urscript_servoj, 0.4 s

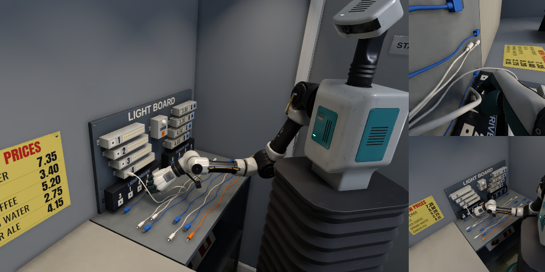R joints 7 17 90 23 -38 -71, 556 -358 46, 59 -49 -65, 64 77 -1, 0, tips 14 37 124, 16 58 126, 7 45 63, -10 43 56, -22 42 51. Torso joints 457. Base. Camera 594 624 701, -24 -90 -38, -97 23 6
servoj([0.1184, 0.2893, 1.5630, 0.4082, -0.6613, -1.2453])
rq_move(255)
set_thumb([0.014, 0.037, 0.124])
set_index([0.016, 0.058, 0.126])
set_middle([0.007, 0.045, 0.063])
set_ring([-0.010, 0.043, 0.056])
set_little([-0.022, 0.042, 0.051])
set_torso([0.457])
set_base([0.000, 0.000, 0.0000])

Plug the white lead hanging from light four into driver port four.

servoj([0.1634, 0.3046, 1.5024, 0.4631, -0.6521, -1.2885])
set_thumb([0.016, 0.050, 0.120])
set_index([0.018, 0.044, 0.121])
set_ring([-0.011, 0.044, 0.056])
set_little([-0.021, 0.041, 0.051])
set_base([0.000, 0.000, -0.0002])
